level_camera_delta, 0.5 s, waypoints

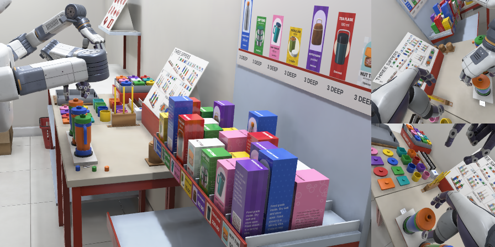R -434 440 1738, 0 100 0, 66 -1 75, 66, tips 15 6 124, 24 87 125, 6 87 126, -10 40 65, -21 39 59. L -386 306 1864, 0 100 0, -89 0 46, 57, tips 15 -10 125, 24 -82 125, 6 -83 125, -9 -40 66, -21 -39 59. Base. Camera 1471, 1 29 96, 100 -5 0

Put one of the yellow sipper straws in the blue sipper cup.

R534469437500497500462t500520500i500479500m500479500r500500501l500500500 L556543531500530501462t500480500i499521500m500521500r500500500l499500499
